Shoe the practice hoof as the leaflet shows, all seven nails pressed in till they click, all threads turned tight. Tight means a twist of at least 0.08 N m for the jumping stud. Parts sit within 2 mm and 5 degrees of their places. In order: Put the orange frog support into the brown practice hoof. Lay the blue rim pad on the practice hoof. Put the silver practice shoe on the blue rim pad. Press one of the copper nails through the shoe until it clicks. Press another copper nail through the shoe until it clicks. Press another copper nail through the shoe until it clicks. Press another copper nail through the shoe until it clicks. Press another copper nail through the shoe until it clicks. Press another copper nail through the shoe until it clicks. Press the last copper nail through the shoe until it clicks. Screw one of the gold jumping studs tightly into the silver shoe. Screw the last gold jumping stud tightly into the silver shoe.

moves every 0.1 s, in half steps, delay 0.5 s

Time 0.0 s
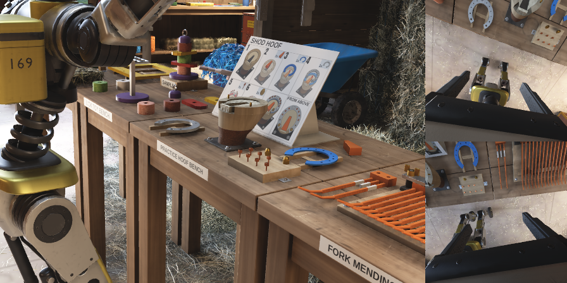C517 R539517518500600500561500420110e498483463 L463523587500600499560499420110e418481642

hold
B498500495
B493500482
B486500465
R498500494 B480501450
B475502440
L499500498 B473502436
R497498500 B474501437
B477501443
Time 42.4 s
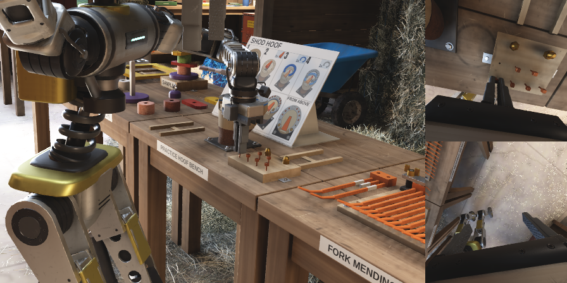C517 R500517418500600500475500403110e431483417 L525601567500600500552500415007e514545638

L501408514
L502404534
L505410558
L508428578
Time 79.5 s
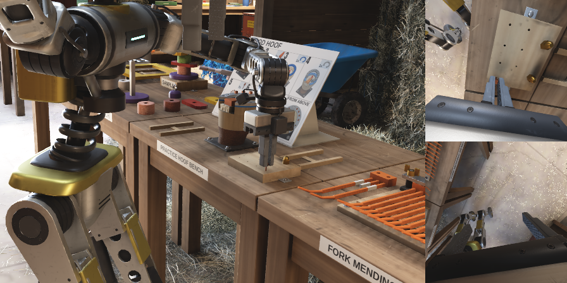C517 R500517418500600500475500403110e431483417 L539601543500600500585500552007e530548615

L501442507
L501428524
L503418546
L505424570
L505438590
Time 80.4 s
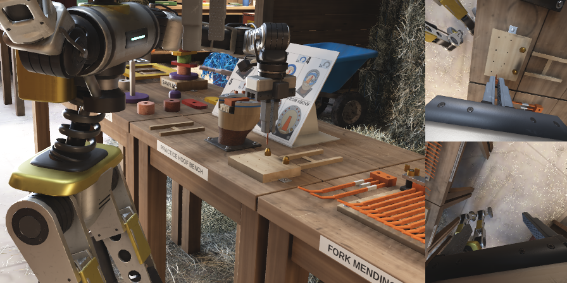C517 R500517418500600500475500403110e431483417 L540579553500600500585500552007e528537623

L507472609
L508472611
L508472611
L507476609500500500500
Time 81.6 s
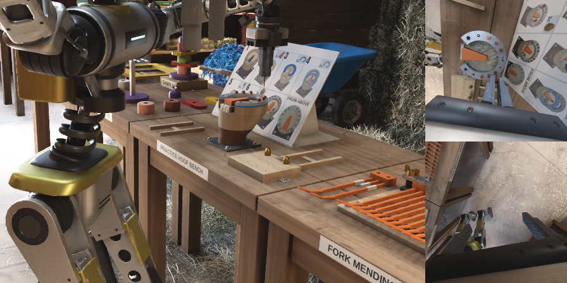C517 R500517418500600500475500403110e431483417 L544563620500600500585500552007e484525655

hold
L500502500
hold
hold
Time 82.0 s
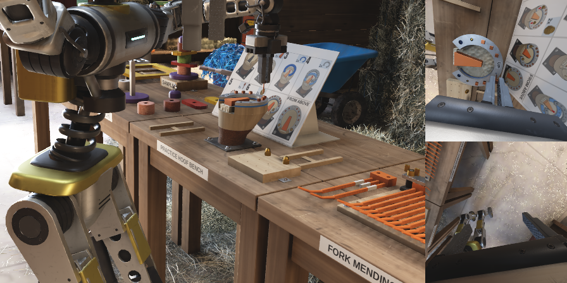C517 R500517418500600500475500403110e431483417 L544567621500600500585500552007e482525656

hold
L499506498
L499514498
L500520500
L500524500
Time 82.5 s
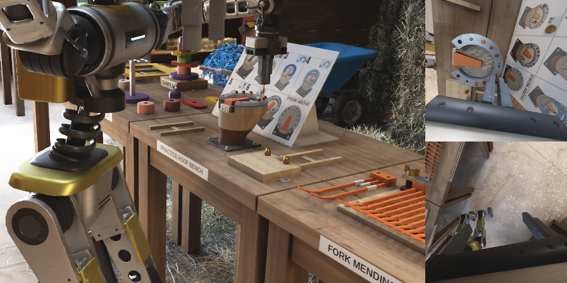C517 R500517418500600500475500403110e431483417 L545568621500600500585500552007e482525656

L501526502
L501528502
L501530502
L498530501500500503500
L498524501500500503500
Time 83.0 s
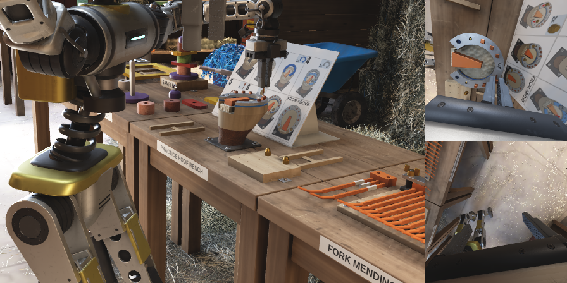C517 R500517418500600500475500403110e431483417 L544571621500600500585500552007e482525656

hold
hold
L500504500
L500500500
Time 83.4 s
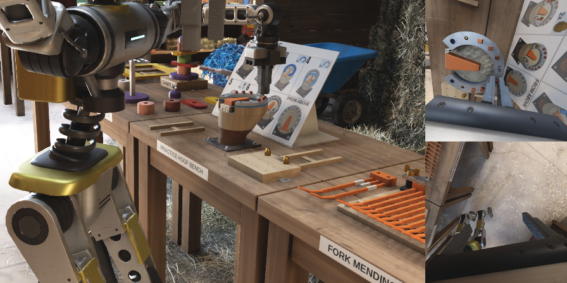C517 R500517418500600500475500403110e431483417 L545576621501600500585499552007e481524656

L500498500
hold
hold
L500498500500500500510
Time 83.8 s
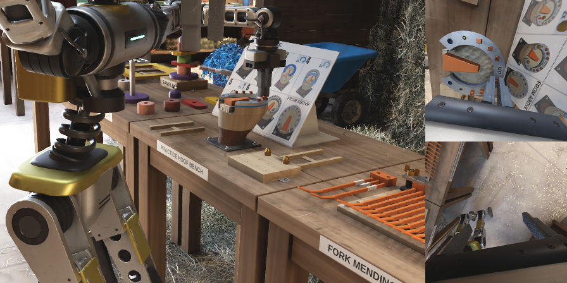C517 R500518418500600500475500403110e431483417 L545577621500600500585500552007e481525656

L500498500500500500506
hold
hold
hold
hold
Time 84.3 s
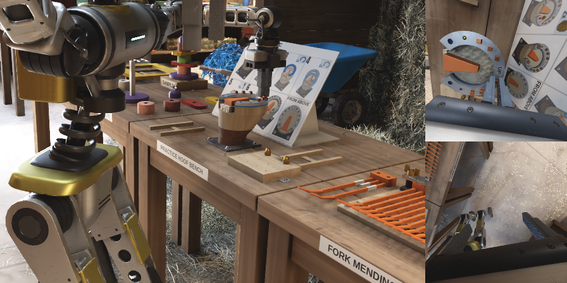C517 R500517418500600500475500403110e431483417 L545577621500600500585500552007e481525656

L499480498500500500515e502508503
L499462493500494500500
L499456470500472500500
L499464444500448500500
L500488423500428500500
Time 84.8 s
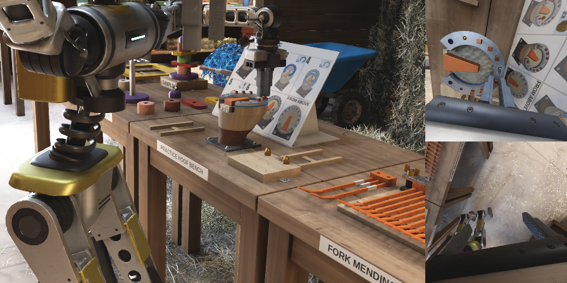C517 R500517418500600500475500403110e431483417 L545577621500600500585500552013e481525656

L499512409500416500500
L498524404501410502500
L500528403500408500500
L499538402500406500500
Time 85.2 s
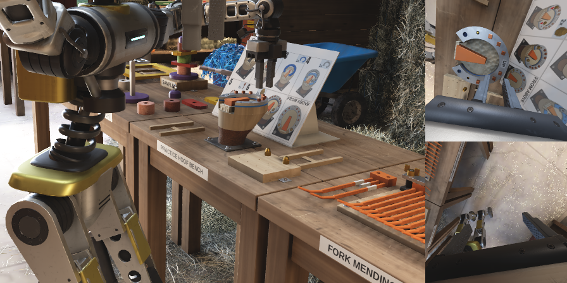C517 R500517418500600500475500403110e431483417 L544568615500600500573500569028e486526655

L497550400500406500500e571520457
L500568413500418500500e559526458
L499590434499436498500
L499598460499460498500
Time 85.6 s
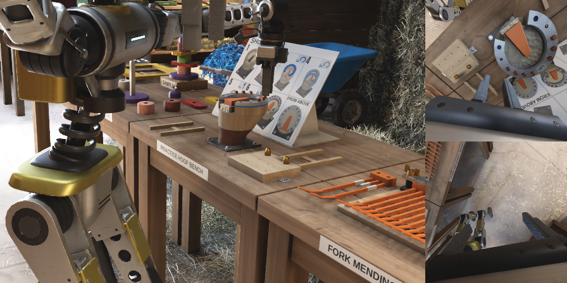C517 R500517418500600500475500403110e431483417 L544572594500600500515500599028e500530649

L501588482500480500500
L499568493500492500500
L499548498
L500526500
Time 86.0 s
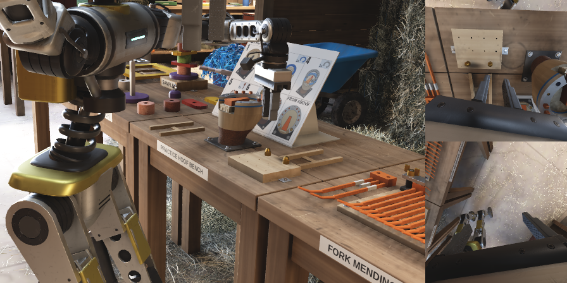C517 R500517418500600500475500403110e431483417 L544588575499600500456500590028e513537640

L501510502
hold
hold
L498500501500500500472
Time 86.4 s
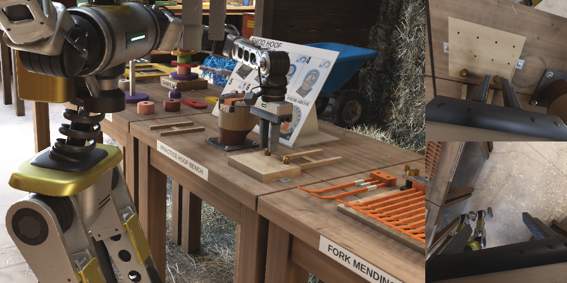C517 R500517418500600500475500403110e431483417 L544603572500600500448500585028e514542638

hold
L500500500
hold
hold
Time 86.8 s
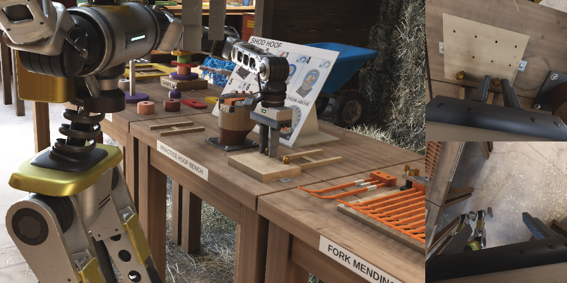C517 R500517418500600500475500403110e431483417 L544604572500600500448500585028e514543638

L500490500
L500474500
L500452500
L498430501500498500500
L493412511500492500500
L487402526500486500500
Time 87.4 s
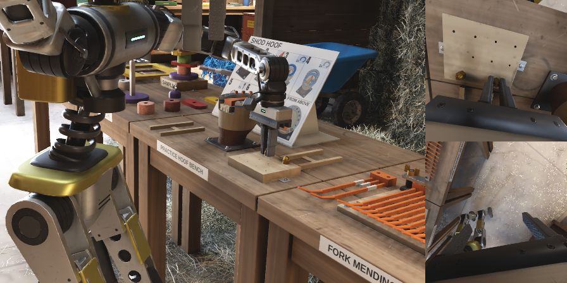C517 R500517418500600500475500403110e431483417 L544604573500600500448500585014e514542638

L476408544500474500500
L464424564501460502500
L455444579501450502500
L450464588500446500500
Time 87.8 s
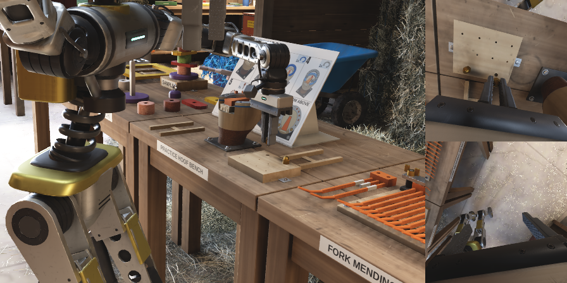C517 R500517418500600500475500403110e431483417 L544592573500600500447500585014e514538639

L446476593500442500500
L445478595500440503500
L446482593500442503500e369476525
L449488591500444500500e377488508
